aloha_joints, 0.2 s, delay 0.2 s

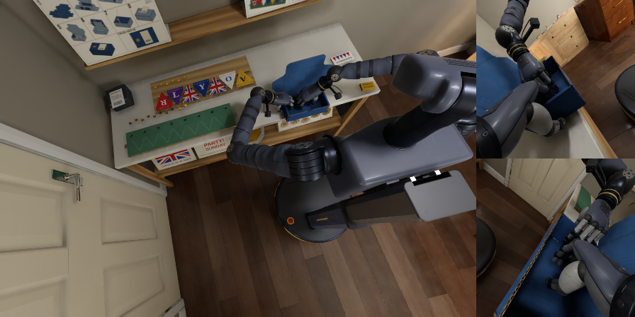R joints 71 28 -102 89 96 -38 -40, 470 -3 768, 0 0 -100, -1 100 0, 32, tips 15 22 124, 21 69 125, 4 69 125, -13 70 121, -27 72 109. L joints 35 38 -48 88 96 -66 -70, 474 112 780, -1 -22 -98, 5 97 -22, 32, tips 15 -24 124, 21 -71 125, 4 -71 125, -13 -72 121, -28 -73 109. Torso joints 679. Base. Camera -86 407 1806, 33 2 -94, -24 -97 -10
[0.607, 0.672, -0.845, 1.542, 1.668, -1.145, -1.213, 0.34, 0.015, -0.024, 0.124, 0.021, -0.071, 0.125, 0.004, -0.071, 0.125, -0.013, -0.072, 0.121, -0.028, -0.073, 0.109, 1.231, 0.493, -1.773, 1.558, 1.681, -0.655, -0.696, 0.34, 0.015, 0.022, 0.124, 0.021, 0.069, 0.125, 0.004, 0.069, 0.125, -0.013, 0.070, 0.121, -0.027, 0.072, 0.109, 0.679, 0.000, 0.000, 0.000]

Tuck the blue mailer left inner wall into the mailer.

[0.608, 0.670, -0.845, 1.539, 1.668, -1.145, -1.215, 0.34, 0.015, -0.023, 0.124, 0.021, -0.070, 0.126, 0.004, -0.070, 0.125, -0.013, -0.072, 0.122, -0.027, -0.073, 0.109, 1.229, 0.491, -1.769, 1.553, 1.683, -0.662, -0.700, 0.36, 0.015, 0.021, 0.125, 0.021, 0.070, 0.125, 0.004, 0.069, 0.126, -0.013, 0.070, 0.121, -0.027, 0.072, 0.109, 0.678, 0.000, 0.000, 0.000]
